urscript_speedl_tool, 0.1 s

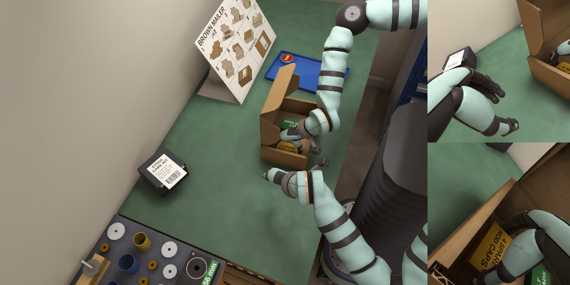R 119 978 656, 0 100 0, -93 0 38, 71, tips 13 -1 104, 18 83 105, 3 83 105. L 77 874 481, 18 94 30, 87 0 -50, 36, tips 12 -15 105, 18 -63 105, 3 -63 105. Base. Camera 996, -11 81 58, 99 13 0

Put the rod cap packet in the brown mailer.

speedl(in_tool([0.000, 0.000, 0.000, 0.00, 0.00, 0.00]), a=5) # right
rq_move(22) # right
set_thumb([0.000, 0.000, 0.000]) # right
set_index([0.000, 0.009, -0.001]) # right
set_middle([0.000, 0.000, 0.000]) # right
speedl(in_tool([0.000, 0.000, 0.000, 0.00, 0.00, 0.00]), a=5) # left
rq_move(143) # left
set_thumb([0.000, 0.000, 0.000]) # left
set_index([0.000, 0.000, 0.000]) # left
set_middle([0.000, 0.000, 0.000]) # left
set_base([0.000, 0.000, 0.00])
